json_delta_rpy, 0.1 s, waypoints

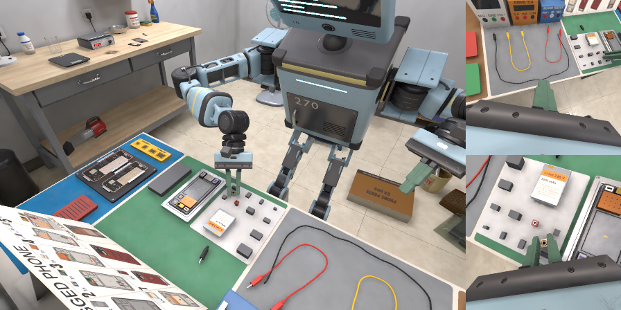R 547 -89 872, 41 28 -87, 56 -83 0, 15. L 457 305 1042, 58 -27 -77, -44 -90 -1, 0. Base. Camera 984 209 1452, -63 -44 -64, -57 82 0

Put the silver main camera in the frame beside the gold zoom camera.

{"right": {"position": {"x": 0.8, "y": -1.0, "z": 24.1}, "grip": 0.10}, "left": {"position": {"x": 0.1, "y": 0.0, "z": -0.2}, "rotation": {"roll": 0.0, "pitch": 0.0, "yaw": -0.1}}, "base": {"forward": 0.8, "left": -0.4, "turn_left": 0.0}}
